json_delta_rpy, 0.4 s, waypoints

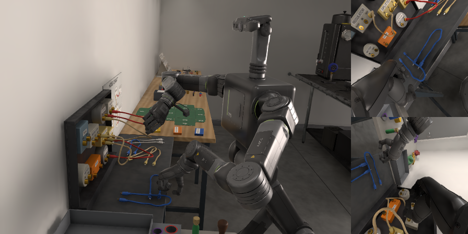R 419 -79 1073, 72 -8 -69, 11 99 0, 10, tips 18 29 106, 18 65 108, 6 43 74, -10 41 66, -21 39 59. L 345 89 880, 4 6 -100, -79 61 0, 10, tips 17 -29 106, 18 -65 108, 7 -43 74, -10 -40 66, -22 -39 60. Base. Camera 586 1119 1513, -23 -93 -29, -97 22 4

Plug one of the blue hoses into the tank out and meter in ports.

{"right": {"position": {"x": -12.5, "y": 22.7, "z": -26.7}, "rotation": {"roll": 0.1, "pitch": -0.3, "yaw": -4.2}, "grip": 0.11, "thumb": {"thumb_x": -0.1, "thumb_y": 0.2, "thumb_z": 0.0}, "index": {"index_x": -0.1, "index_y": 0.0, "index_z": -0.1}, "middle": {"middle_x": 0.0, "middle_y": 0.0, "middle_z": 0.1}, "ring": {"ring_x": 0.0, "ring_y": 0.0, "ring_z": 0.2}, "little": {"little_x": 0.0, "little_y": 0.4, "little_z": -0.8}}, "left": {"position": {"x": 21.0, "y": 13.3, "z": 7.5}, "rotation": {"roll": 6.2, "pitch": -4.8, "yaw": -15.4}, "thumb": {"thumb_x": -0.1, "thumb_y": -0.4, "thumb_z": 0.5}, "index": {"index_x": -0.3, "index_y": -0.1, "index_z": 0.0}, "middle": {"middle_x": 0.0, "middle_y": -0.1, "middle_z": 0.2}, "ring": {"ring_x": 0.0, "ring_y": 0.1, "ring_z": 0.0}, "little": {"little_x": 0.6, "little_y": -0.1, "little_z": -0.6}}}
